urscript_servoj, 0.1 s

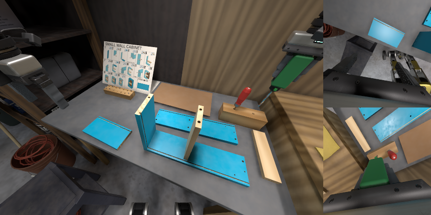R joints 129 60 -119 75 107 -100 49, 467 -429 283, 1 0 -100, 60 80 0, 42. L joints 130 74 -109 115 -72 102 27, 357 330 263, 1 -1 -100, -25 -97 0, 110. Torso joints 386. Base. Head 0 44. Camera 122 0 462, 72 0 -70, 0 -100 0
servoj([2.2452, 1.0385, -2.0707, 1.3098, 1.8590, -1.7420, 0.8539]) # right
rq_move(158) # right
servoj([2.2748, 1.2831, -1.9098, 2.0017, -1.2539, 1.7842, 0.4660]) # left
rq_move(1) # left
set_torso([0.386])
set_base([0.000, 0.000, 0.0000])
set_head([0.0003, 0.7695])

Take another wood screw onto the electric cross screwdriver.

servoj([2.3645, 1.0218, -2.0599, 1.4259, 1.9245, -1.8280, 1.2970]) # right
rq_move(182) # right
servoj([2.2745, 1.2850, -1.9087, 2.0023, -1.2533, 1.7854, 0.4653]) # left
set_base([0.000, 0.000, 0.0004])
